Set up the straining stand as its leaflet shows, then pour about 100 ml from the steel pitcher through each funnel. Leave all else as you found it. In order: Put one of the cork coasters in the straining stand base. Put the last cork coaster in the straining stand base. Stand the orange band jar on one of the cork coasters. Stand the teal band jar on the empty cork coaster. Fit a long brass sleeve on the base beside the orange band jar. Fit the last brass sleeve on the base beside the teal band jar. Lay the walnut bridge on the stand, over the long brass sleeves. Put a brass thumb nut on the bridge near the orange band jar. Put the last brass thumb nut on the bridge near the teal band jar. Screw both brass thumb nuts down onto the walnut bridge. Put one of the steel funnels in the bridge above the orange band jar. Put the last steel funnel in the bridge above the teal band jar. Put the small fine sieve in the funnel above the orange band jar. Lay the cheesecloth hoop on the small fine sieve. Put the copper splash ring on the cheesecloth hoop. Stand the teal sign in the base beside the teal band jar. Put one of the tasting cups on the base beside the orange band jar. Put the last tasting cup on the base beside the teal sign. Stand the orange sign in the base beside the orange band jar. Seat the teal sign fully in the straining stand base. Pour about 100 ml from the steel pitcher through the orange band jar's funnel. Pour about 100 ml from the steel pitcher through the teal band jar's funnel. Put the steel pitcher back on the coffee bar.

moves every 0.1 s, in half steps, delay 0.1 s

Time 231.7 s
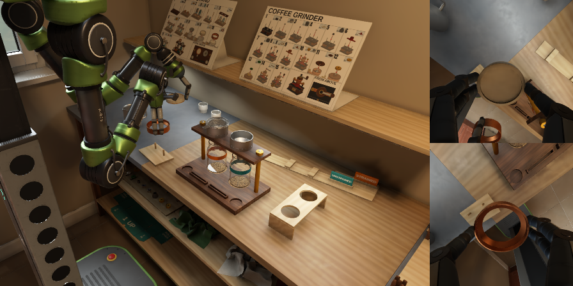C531 R441647529500600500519500402082t500450645i512549646m488548646e413641449 L452634573501600501599499488074t500546646i512455647m488455647e373634548

L478460476
L489480486498502501500
hold
L498496497
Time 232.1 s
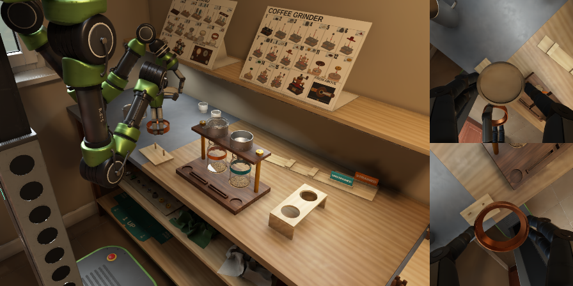C531 R441647529500600499519500402082t500450645i512549646m488548646e413641449 L448627569500600500599500487074t500546646i512455647m488455647e375633548

L497498499
hold
hold
hold
B500497500
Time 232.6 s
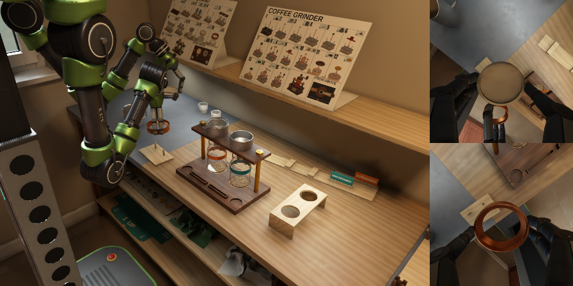C531 R441647529500600499519500402082t500450645i512549646m488548646e413641449 L448627569500600500599500487074t500546646i512455647m488455647e375633548

B500488500
B500476500
B501463500
B501452500
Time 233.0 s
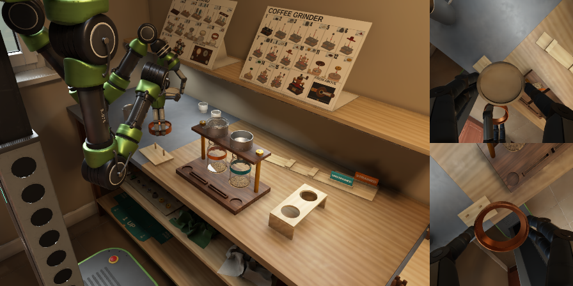C531 R447647524500600499519499402082t500450645i512549646m488548646e419641443 L453627564500600499599499487074t500546646i512455647m488455647e381633542

B501444500
B500439500
B500437500
B501439500
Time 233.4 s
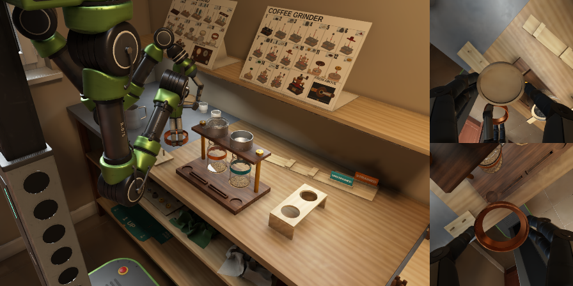C531 R465648505500600499519500402082t500450645i512549646m488548646e437641425 L472627544500600500599500487074t500546646i512455647m488455647e399633524

B501444500
B501450500
B500459500
B500471500
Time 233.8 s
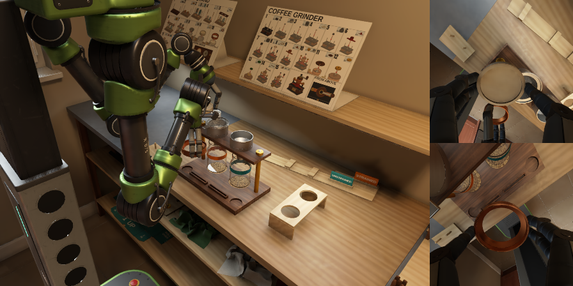C531 R481648489499600500519500402082t500450645i512549646m488548646e452641409 L488627528500600500599500487074t500546646i512455647m488455647e414633508

B500484500
hold
hold
hold
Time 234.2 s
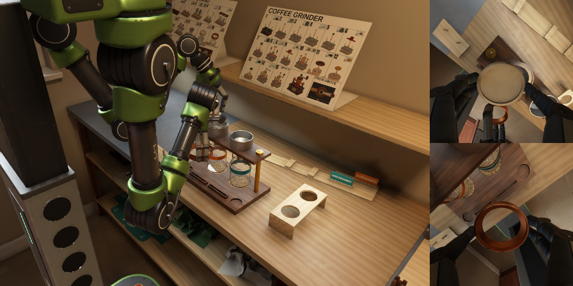C531 R483647486500600500519500402082t500450645i512549646m488548646e455641406 L490627526500600500599500487074t500546646i512455647m488455647e416633505

hold
hold
hold
hold
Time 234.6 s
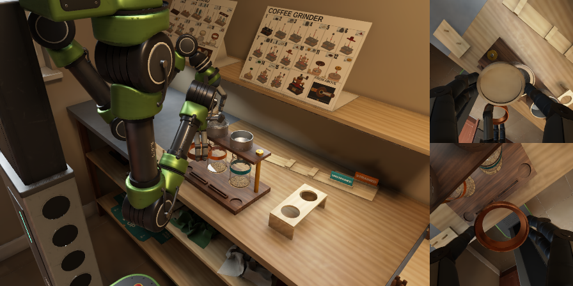C531 R483648486500600499519500402082t500450645i512549646m488548646e455641406 L490627526500600500599500487074t500546646i512455647m488455647e417633505

hold
hold
L502500492500502500500
L511502481500506500500
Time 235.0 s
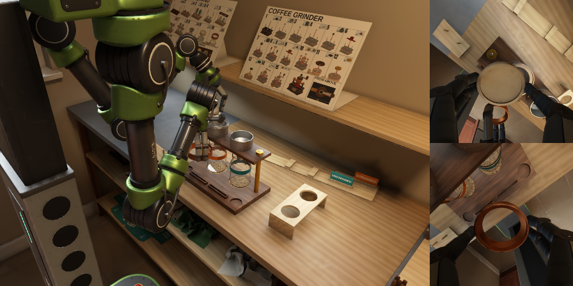C531 R483647486500600499519499402082t500450645i512549646m488548646e455641406 L490627526500600500599500487074t500546646i512455647m488455647e417633505

L525506465500512500500
L533508455500516500500
L531510456502516499500
L523508466501514497500
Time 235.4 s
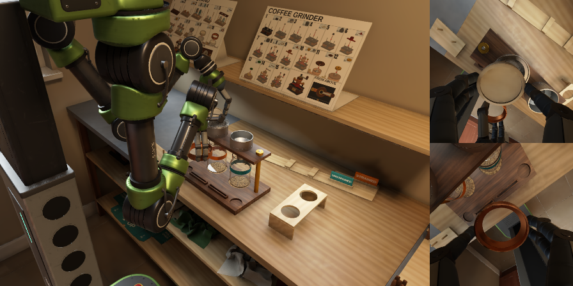C531 R483647486500600499519500402082t500450645i512549646m488548646e455641406 L494629520500600500598500480074t500546646i512455647m488455647e418633504

L510506479
hold
hold
L499498498500500500500
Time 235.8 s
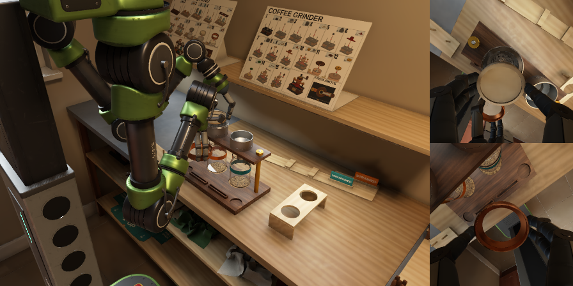C531 R483647486500600499519500402082t500450645i512549646m488548646e455641406 L496630517501600500597499475074t500546646i512455647m488455647e419633502

hold
L500500500
L500504504
L501508513
L505516523
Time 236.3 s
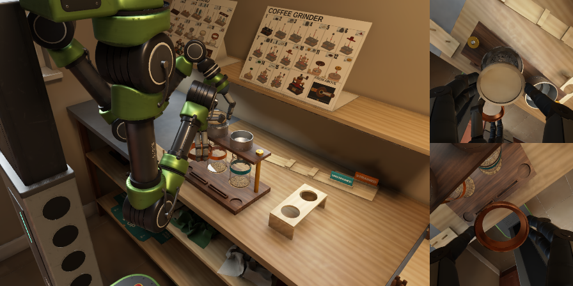C531 R483647486500600499519500402082t500450645i512549646m488548646e455641406 L497630517500600500597500475074t500546646i512455647m488455647e419633503

L507520529
L505524523
L503522512
L499518503500500500500
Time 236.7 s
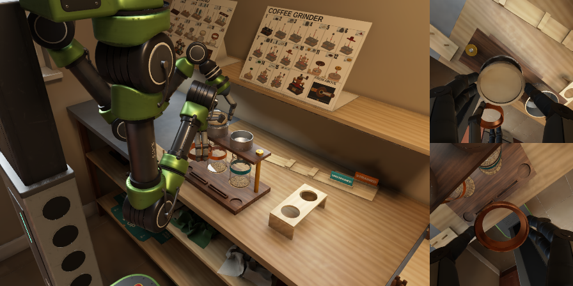C531 R483648486500600499519500402082t500450645i512549646m488548646e455641406 L498634522500600500597500475074t500546646i512455647m488455647e418633504

L497514499
hold
L499504498
hold
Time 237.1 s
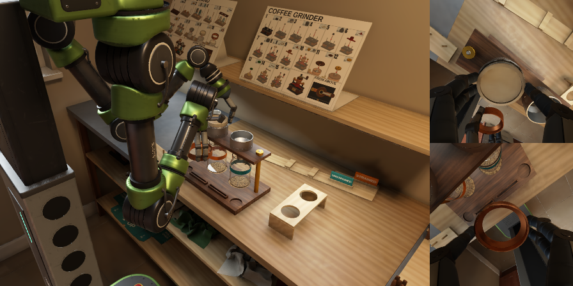C531 R483647486500600499519500402082t500450645i512549646m488548646e455641406 L498636522500600500597500475074t500546646i512455647m488455647e417633503

L499500498
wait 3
L497500499
hold
hold
L497500499t500496500i500503500m500503500
Lt500499500i500500501m500500501
Lt500502500i500498500m500498500
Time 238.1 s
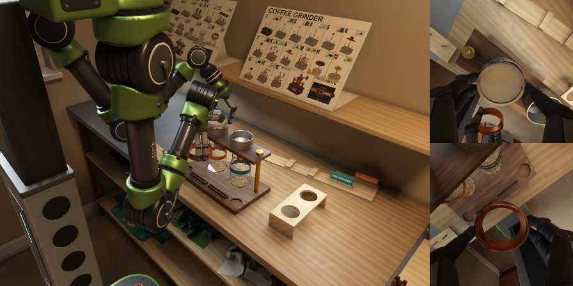C531 R483647486500600499519500402082t500450645i512549646m488548646e455641406 L498637522500600500597500475075t500546645i512455647m488454647e417634503

Lt500503500i500497500m500497500
Lt500504500i500496500m500496500
Lt500507500i500493500m500493500
hold
hold
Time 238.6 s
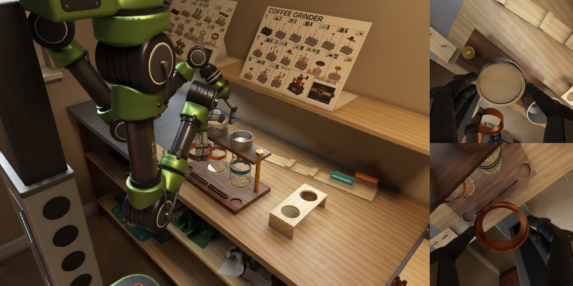C531 R483648486500600499519500402082t500450645i512549646m488548646e455641406 L498637522500600500597500475084t500551646i512450647m488449647e417634503

hold
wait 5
L497492499
L497482499
L486466497499500498500
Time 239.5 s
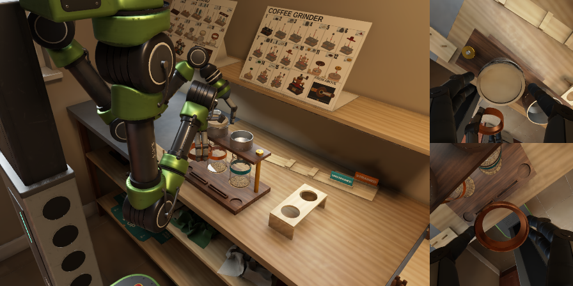C531 R483647486500600499519500402082t500450645i512549646m488548646e455641406 L498636522500600500597500475091t500555646i512446647m488446647e417633504

L465450494497502495500
L430450495495502492500
L392464499495500492500
R498494501499498503500 L366494506494498494500
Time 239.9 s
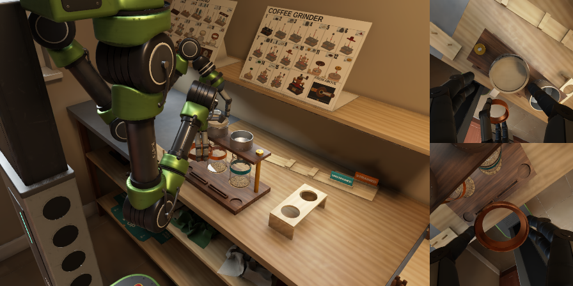C531 R483648486500600499519500402082t500450645i512549646m488548646e455641406 L489628521504600498597495474092t500555646i512446647m488446647e413635504

R502488506500494507500 L356526512496496500500
R506472513501488516500 L363560517498494508500
R511448517505484526500 L379588516501492513500
R513422532511486524500 L409612507503492515500
